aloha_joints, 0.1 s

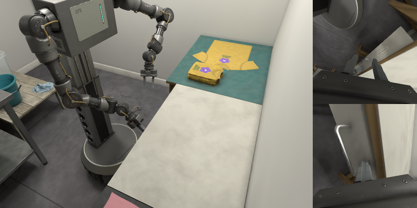R joints 10 5 -65 63 32 -31 -55, 471 -50 747, 72 11 -69, 68 10 73, 0. L joints 44 55 -108 118 -11 -34 53, 308 217 868, 22 -41 -88, 88 47 0, 44. Torso joints 930. Base. Camera 1054 -724 1772, -44 60 -67, 82 56 -3
[0.760, 0.957, -1.879, 2.053, -0.195, -0.593, 0.918, 0.40, 0.177, 0.093, -1.139, 1.099, 0.561, -0.542, -0.965, 0.00, 0.930, 0.000, 0.000, 0.000]

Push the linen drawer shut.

[0.762, 0.957, -1.879, 2.051, -0.198, -0.590, 0.921, 0.40, 0.179, 0.088, -1.138, 1.085, 0.557, -0.534, -0.960, 0.14, 0.930, 0.000, 0.000, 0.000]
